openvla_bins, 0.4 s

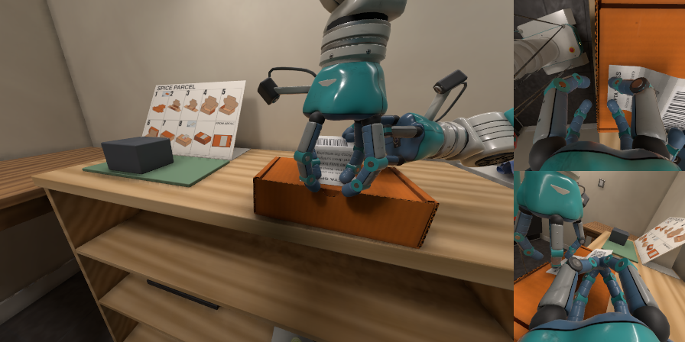R 157 -53 288, -100 -2 3, 3 15 99, 0, tips 0 -7 123, 7 0 123, 0 7 123, -7 0 123. L 96 10 222, 0 94 35, -42 -32 85, 39, tips 0 26 123, 27 0 123, 0 -26 123, -26 0 123. Base. Camera 162, 0 -94 -33

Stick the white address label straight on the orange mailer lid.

128 128 128 128 128 128 0 128 128 128 128 128 128 128 128 128 128 128 128 128 129 128 128 128 128 80 128 128 128 128 128 128 128 128 128 128 128 128 128 128 128
